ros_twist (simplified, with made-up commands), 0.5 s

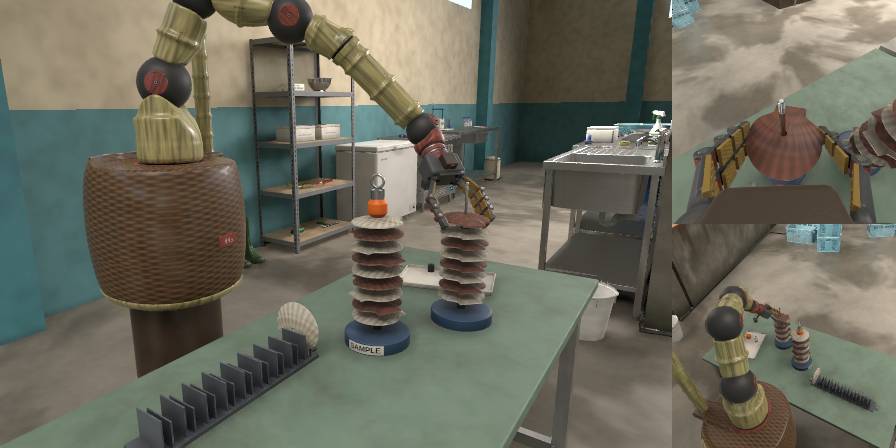R 740 187 236, 54 -46 -71, -65 -76 1, 103. Base. Camera 986 -879 490, -46 85 -24, 88 47 -2

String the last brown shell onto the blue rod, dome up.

twist: {linear: {x: -0.001, y: 0.000, z: -0.006}, angular: {x: 0.00, y: 0.00, z: 0.00}}
gripper: {position: 0.117}
cmd_vel: {linear: {x: 0.000, y: 0.000}, angular: {z: 0.000}}
